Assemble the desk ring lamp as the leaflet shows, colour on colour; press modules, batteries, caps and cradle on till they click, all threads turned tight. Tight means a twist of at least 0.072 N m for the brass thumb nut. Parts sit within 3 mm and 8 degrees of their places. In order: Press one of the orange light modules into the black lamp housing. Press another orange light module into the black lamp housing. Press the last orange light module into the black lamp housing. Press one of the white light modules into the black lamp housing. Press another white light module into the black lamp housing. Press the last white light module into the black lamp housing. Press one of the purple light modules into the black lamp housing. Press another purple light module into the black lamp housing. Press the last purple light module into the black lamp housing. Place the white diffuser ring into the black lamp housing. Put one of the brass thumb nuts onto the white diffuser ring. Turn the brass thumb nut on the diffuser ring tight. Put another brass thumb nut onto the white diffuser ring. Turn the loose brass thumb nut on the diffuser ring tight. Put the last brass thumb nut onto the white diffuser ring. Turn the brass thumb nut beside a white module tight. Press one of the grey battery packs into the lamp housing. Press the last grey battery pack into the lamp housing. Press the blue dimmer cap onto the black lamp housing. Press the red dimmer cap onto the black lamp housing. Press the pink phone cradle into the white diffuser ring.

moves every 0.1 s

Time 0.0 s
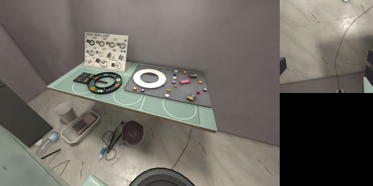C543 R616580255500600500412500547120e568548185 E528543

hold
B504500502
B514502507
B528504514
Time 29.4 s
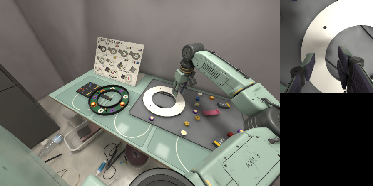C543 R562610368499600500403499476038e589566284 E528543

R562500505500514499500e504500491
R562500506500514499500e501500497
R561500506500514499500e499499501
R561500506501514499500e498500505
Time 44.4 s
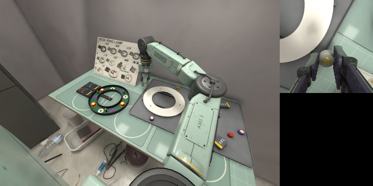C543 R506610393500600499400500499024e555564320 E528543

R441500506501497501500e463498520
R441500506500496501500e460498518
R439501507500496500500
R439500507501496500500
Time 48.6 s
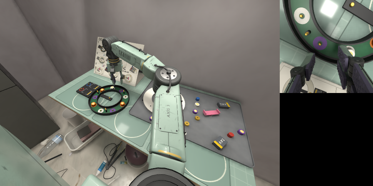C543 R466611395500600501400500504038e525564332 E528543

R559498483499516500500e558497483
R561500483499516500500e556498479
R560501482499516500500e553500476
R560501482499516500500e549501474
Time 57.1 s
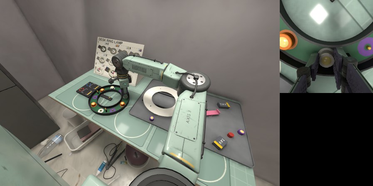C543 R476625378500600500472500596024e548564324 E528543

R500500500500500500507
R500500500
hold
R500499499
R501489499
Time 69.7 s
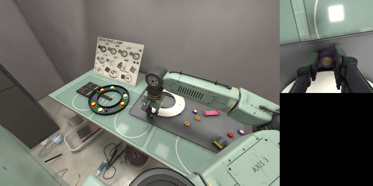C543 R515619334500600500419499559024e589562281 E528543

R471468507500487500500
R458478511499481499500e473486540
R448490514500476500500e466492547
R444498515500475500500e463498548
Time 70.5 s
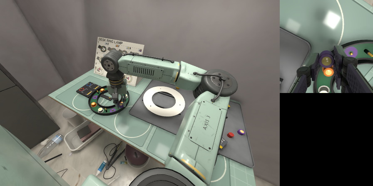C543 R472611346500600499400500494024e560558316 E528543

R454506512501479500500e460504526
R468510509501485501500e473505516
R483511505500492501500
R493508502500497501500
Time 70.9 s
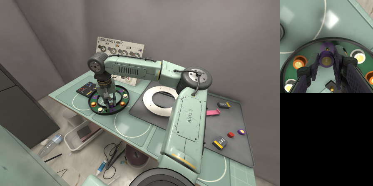C543 R460614349500600500403500475024e546560324 E528543

R497504501
hold
hold
hold
R501509500500502500500
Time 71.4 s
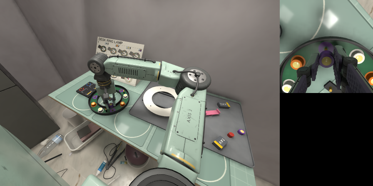C543 R459615349500600500403500475024e546561324 E528543

R502517499500505500500
R502519499
R501515500
R500512500
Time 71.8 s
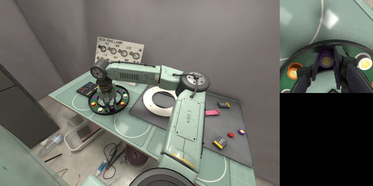C543 R460622349500600500402500479024e547564325 E528543

R500511500
R501511500
R500513500e501501500
R500512500e501501500
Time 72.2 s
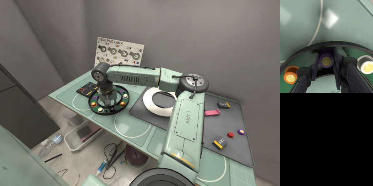C543 R460625349500600500402500479024e547565325 E528543

R501507500
R501503500
R501498500
hold
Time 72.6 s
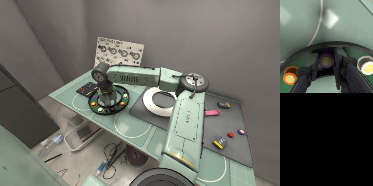C543 R460625349500600500402500479024e547565325 E528543

R500497500
hold
hold
hold
R500499500
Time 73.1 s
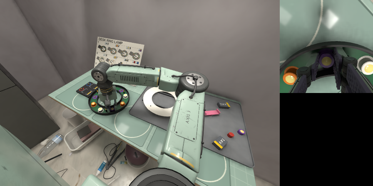C543 R460625349500600500402500479024e547565325 E528543

R500500500500501500510
R500500500500501500507
R500500500500500500500
hold
hold
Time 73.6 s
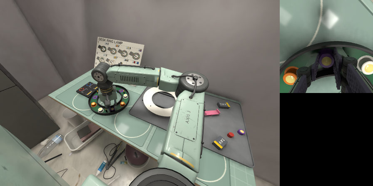C543 R460625349500600500402500480024e547565325 E528543

hold
hold
hold
R501498500
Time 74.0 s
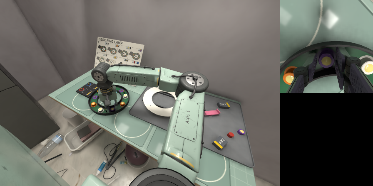C543 R460625349500600500402500480031e547565325 E528543

R502488499
R505476498500499500500
R518469496500498500500
R533467493500497500507e528485481
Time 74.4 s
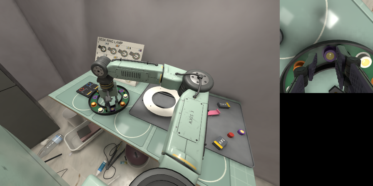C543 R464616348500600500402500478031e550562322 E528543

R547479491500495500500e539493474
R557491488500494500500e546501467
R561499487499493500500e549508462
R560500487499493499500e545510460
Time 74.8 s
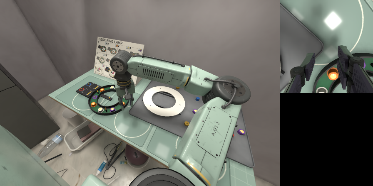C543 R486610343499600500405499470038e569561309 E528543

R560500487499493499500e542511457
R561501487499494499500e539513454
R561501487500494499500e535499446
R561501487500493500500e529494443
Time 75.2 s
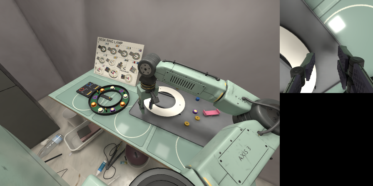C543 R512611338500600501408500461038e586565288 E528543

R561500487499493500500e525502445
R559500488499494499500e519497446
R560501488500494499500e515496445
R562500487500493499500e512504449
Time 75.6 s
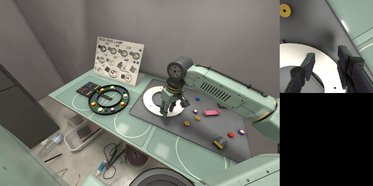C543 R539610332500600500412500452038e596564263 E528543

R560500487500493500500e507504454
R560501488500494500500e503495454
R560500487500494499500e501498460
R560500487500494499500e500505468
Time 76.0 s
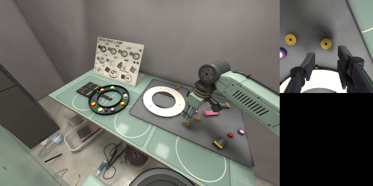C543 R565610327499600500417500444038e598565243 E528543

R560501488499494499500e499502471
R559500488500494499500e496491475
R561499487500493499500e496492478
R562500487500493499500e498501484
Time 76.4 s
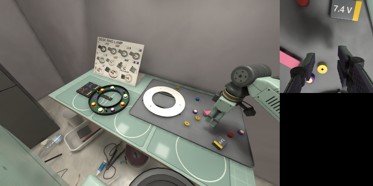C543 R591610321499600500423500436038e597564232 E528543

R561501488500494499500e499505489
R560501488500494499500e500505494
R556502488500494499500e501506499
R552504489500494499500e501505501
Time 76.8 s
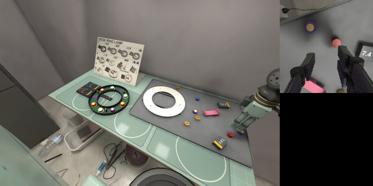C543 R617611316499600500430500429038e597566229 E528543

R537509493500496499500
R522510497500498499500
R510508500500499499500
R504504500
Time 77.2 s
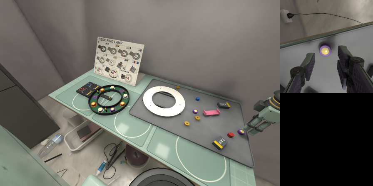C543 R628614313499600500433500426038e597568230 E528543

hold
hold
hold
R499511502
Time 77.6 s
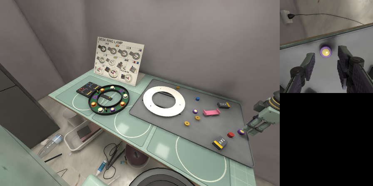C543 R628615313500600500433500426038e597568230 E528543

R498522503
R498526502e501512498
R499521501500500500476e500508497
R500512500
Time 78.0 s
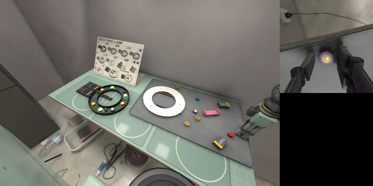C543 R627624314500600500433500426035e598573229 E528543

R500504500
hold
hold
hold
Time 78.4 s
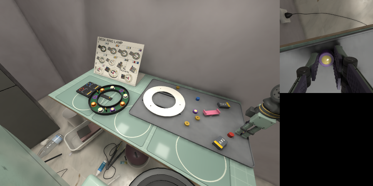C543 R627625314500600500433500426024e598573229 E528543

hold
hold
R500498500
R499488500
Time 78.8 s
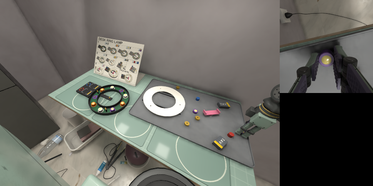C543 R627624314500600500433500426024e598573229 E528543

R495476501500499500500
R482469506500498500500
R467468511500497500500e498481503
R454479514499495500500e499484507
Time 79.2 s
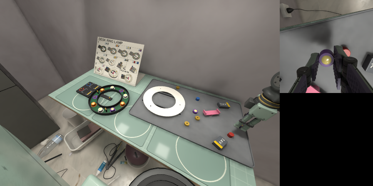C543 R617611317501600500435501424024e597568230 E528543

R445491517500494500500e500492509
R441499519500494501500e501497512
R440500519500494501500e501496517
R440500519500494501500e502498521
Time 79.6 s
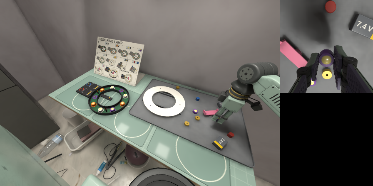C543 R592610325501600500443501418024e597564235 E528543

R440500519500494501500e501496526
R440500519500494501500e500494529
R442501518500495501500e499495532
R440500519500494501500e498496536
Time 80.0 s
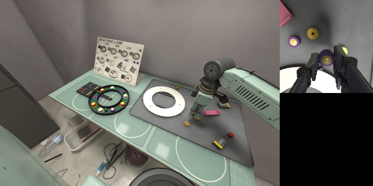C543 R566611333501600500450500414024e597562247 E528543

R441500519500494501500e495494540
R442500519500494501500e492492542
R441500518500494501500e490494544
R441500519501494501500e486495547
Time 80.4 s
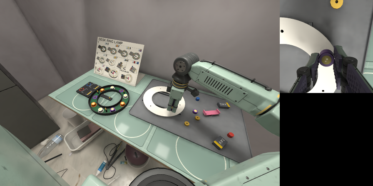C543 R540610341500600500458500409024e594559266 E528543

R442500519501495500500e482492547
R441500518500495500500e478493549
R440500518500494501500e474494549
R441500519500494501500e471494547
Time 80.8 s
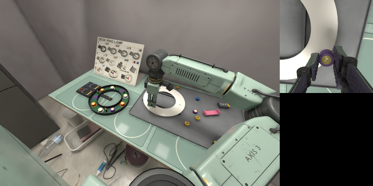C543 R515610349500600499466500406024e584556287 E528543

R441500519501494501500e466496547
R442500519501494501500e464498544
R442500519501494501500e460499542
R442500518501494500500e457499539
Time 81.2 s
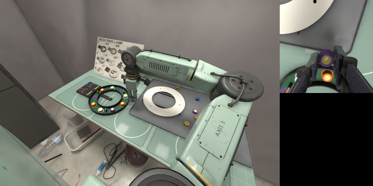C543 R489611357500600499474500403024e568554307 E528543

R441500518501494500500e452499537
R441500519501494501500e451500533
R440500520500494501500e448502530
R442500519501495500500e447503526
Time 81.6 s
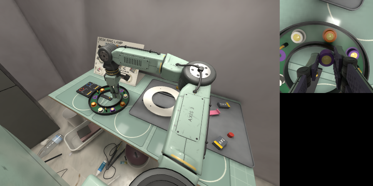C543 R464610365500600499483499402024e546554322 E528543

R440500519501494500500e444503522
R441500519501494501500e443505518
R441500519501494501500e441507514
R445503518501495500500e442506509
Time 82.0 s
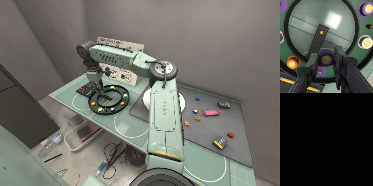C543 R438610373500600499491499400024e520556331 E528543

R450505516501495500500
R466509512
R482512508501498501500
R493509505
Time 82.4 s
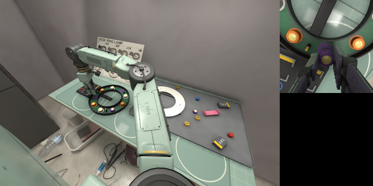C543 R425615377500600499496499400024e502560332 E528543

R497504502
hold
hold
hold
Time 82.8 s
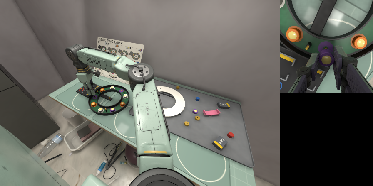C543 R424615377500600500496500400024e502561332 E528543

R501509501500497500500
R501517501500495500500
R500519501500496500500
R500515501
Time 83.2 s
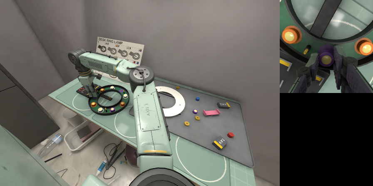C543 R424621378500600500501500400024e502564333 E528543

R500513500e502502500
R500511500e502502500
R501511500e502505501
R501513500500500500500e503506501
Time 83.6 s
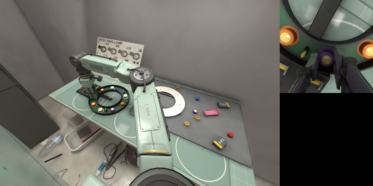C543 R424624378500600500501500400024e503565334 E528543

R501513501
R501508501
R501503501
R501499500
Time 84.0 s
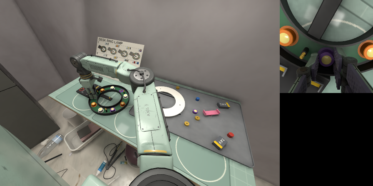C543 R424625378500600500501500400024e503566333 E528543

R501498500
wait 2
R501499501
R501500501500500500510
R501500501500500500507
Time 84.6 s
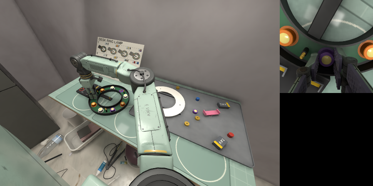C543 R424625378500600500501500400026e503566333 E528543

hold
hold
R500498499
R501488499
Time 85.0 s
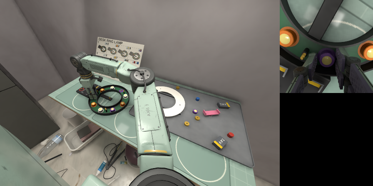C543 R424624378500600500501500400031e503566333 E528543

R505476499500501500500
R519468496500505500500e519480496
R535467493500509500507e534477495
R548479491500511500500e547483494
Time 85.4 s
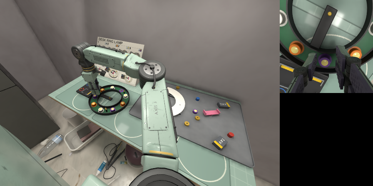C543 R435611376499600501492501400034e511558332 E528543

R557491489499513500500e557490491
R562498488499515499500e560493487
R562500487499515499500e557494483
R563501487499515500500e558495478
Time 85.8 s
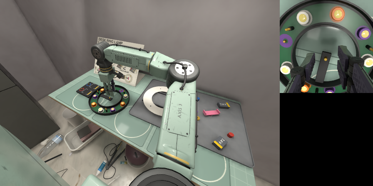C543 R461610370500600501471501404038e536554326 E528543

R563501487499515500500e555496475
R561500488499515500500e550496472
R562500488499515499500e547497469
R562500488499514499500e544498467
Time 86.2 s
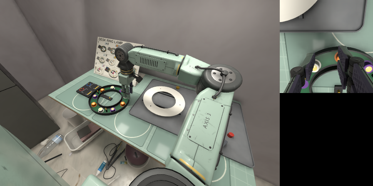C543 R487610365500600501451501413038e559553314 E528543

R563500487499515500500e543498463
R562501487499515500500e540500461
R560501488499514500500e534500461
R561501488499515500500e531500460
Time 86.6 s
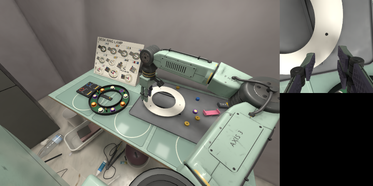C543 R514610360499600500433500426038e576552297 E528543

R561500488499515499500e528501459
R562500487500515499500e524501459
R562500488500514499500e521502460
R562500488499515500500e518502461
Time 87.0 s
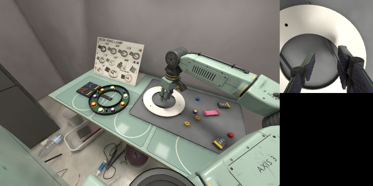C543 R541610354500600501418500442038e588553279 E528543

R560500488499514500500e514502464
R561500488500514499500e512502465
R560501488500514499500e509502469
R558502488500514500500e507503473
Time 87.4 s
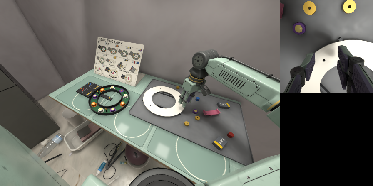C543 R568611349499600500408500461038e593554264 E528543

R552504489500513500500e506505477
R536508492500509499500e504505486
R522511496499505499500
R510508499500502499500
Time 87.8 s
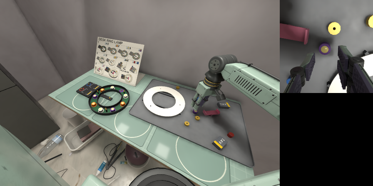C543 R582614346499600500404499472038e595557257 E528543

R504503500500501499500
hold
hold
hold
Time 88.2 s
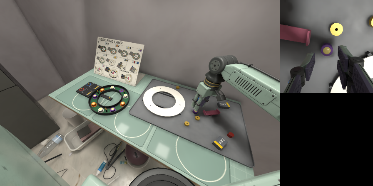C543 R582614346500600500404500473038e595557257 E528543

R499511499500503500500
R499522499500505500500
R500526499
R500522500500502500476e502508499
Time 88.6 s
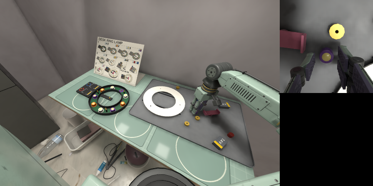C543 R582623346500600500403500477038e596561257 E528543

R499512500e501503499
R499504500e500499499
Re500500499
hold
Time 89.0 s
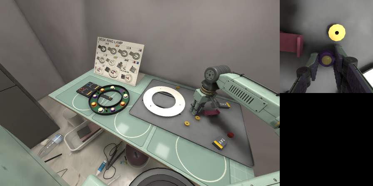C543 R582625346500600500402500478025e596561257 E528543

hold
hold
hold
R500498500
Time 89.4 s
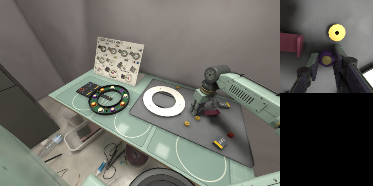C543 R582625346500600500402500478024e596562257 E528543

R499489501
R496478502
R484469507500503500500e495484508
R472468512500506500500e492479516
